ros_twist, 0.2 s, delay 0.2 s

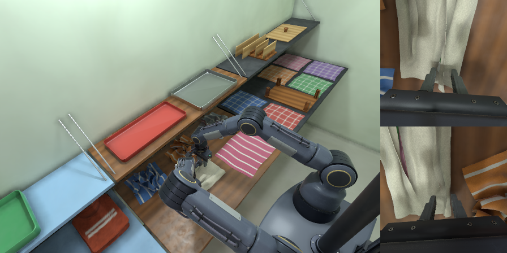R 606 -65 37, 0 0 -100, 100 0 0, 32. L 530 105 39, 0 0 -100, -100 0 0, 32. Base. Camera 80 439 1013, 55 -47 -69, -71 -69 -10

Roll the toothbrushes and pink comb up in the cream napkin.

right_twist: {linear: {x: 0.000, y: 0.000, z: 0.000}, angular: {x: 0.00, y: 0.00, z: 0.00}}
right_gripper: {position: 0.032}
left_twist: {linear: {x: 0.052, y: -0.002, z: -0.004}, angular: {x: 0.00, y: 0.00, z: 0.00}}
left_gripper: {position: 0.032}
cmd_vel: {linear: {x: 0.000, y: 0.000}, angular: {z: 0.00}}
